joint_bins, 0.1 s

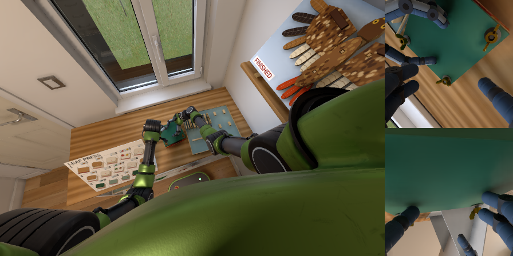R joints -5 19 48 65 -54 149, 524 0 868, -34 69 -64, -92 -37 9, 74, tips 0 -45 145, 12 48 146, -12 44 147. L joints -23 1 98 -14 -105 -27, 492 67 939, 42 -25 -87, -54 71 -46, 73, tips 0 45 146, 12 -45 146, -12 -45 147. Torso joints 787. Base. Head -20 64. Camera 87 -21 1771, 41 -14 -90, -34 -94 0

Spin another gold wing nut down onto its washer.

128 128 128 128 128 128 147 128 128 128 128 128 128 128 128 128 126 126 130 121 133 105 148 128 128 128 128 128 128 128 128 128 128 128 128 128 128 128
